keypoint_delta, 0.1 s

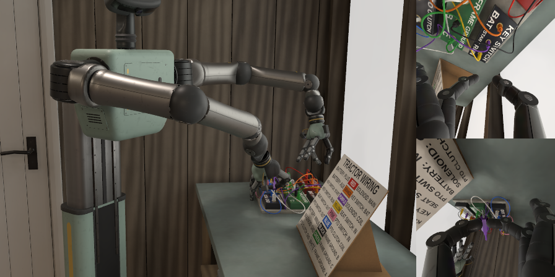R 229 458 1497, 35 77 53, -93 27 23, 5, tips 0 -14 129, 23 80 144, 0 9 131, -23 80 144. L 450 418 1738, 12 94 -33, 88 6 48, 22, tips 0 21 145, 23 -101 131, 0 -19 147, -23 -103 129. Base. Camera 606, 0 19 98, 100 -1 0

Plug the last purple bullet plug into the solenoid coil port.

R500500500495501501505498499t500503498i500500500m500494497r500500500 L484499483493495484495498501t500500500i500498498m500500500r500500500 B500500500
